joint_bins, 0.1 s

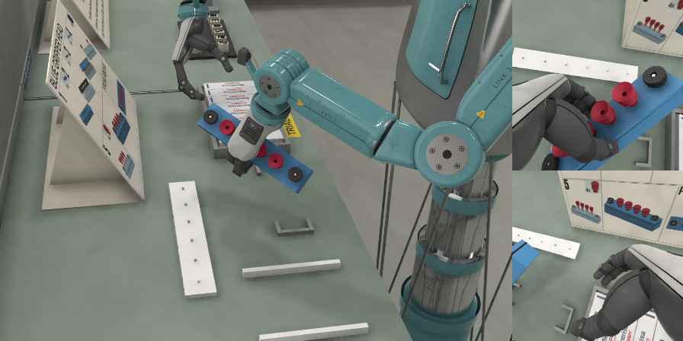R joints 64 44 -80 61 112 -66 27, 476 -240 165, -56 63 -54, 73 7 -68, 68, tips 15 6 124, 21 89 126, 4 89 125. L joints 33 12 -43 90 39 -84 92, 432 -9 142, -29 -72 -63, -64 -35 69, 44, tips 15 -18 124, 20 -76 125, 3 -77 125. Torso joints 479. Base. Camera 645 1084 805, -17 -82 -54, -98 18 3

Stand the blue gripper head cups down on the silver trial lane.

129 122 129 117 133 123 136 180 128 128 128 128 128 128 128 128 128 128 129 132 125 137 132 134 77 128 128 128 128 128 128 128 128 128 128 128 128 128
